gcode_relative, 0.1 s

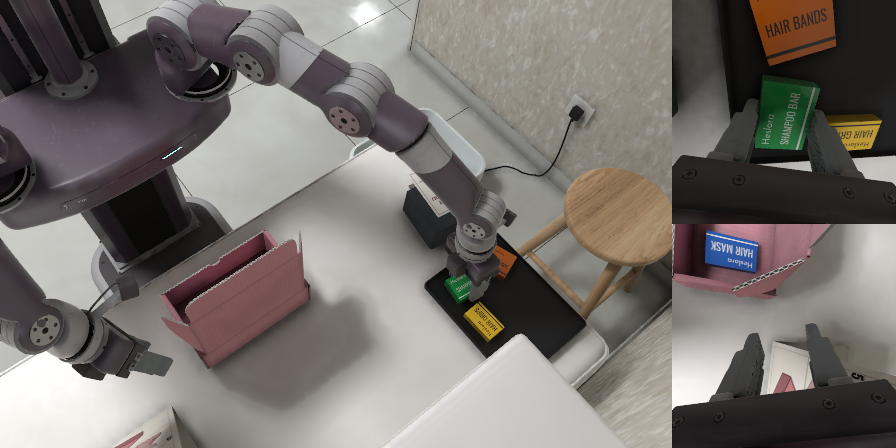R 427 -136 878, 20 37 -91, 91 28 31, 44. L 597 410 723, 14 2 -99, 98 -12 14, 51. Base. Camera 781 -77 1754, -37 31 -88, 61 80 2

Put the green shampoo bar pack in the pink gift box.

T1 G91 G1 X0.3 Y0.1 Z-0.2
T2 G91 G1 X0.2 Y-0.8 Z18.7 A0.0 B0.0 C0.0 S48.0
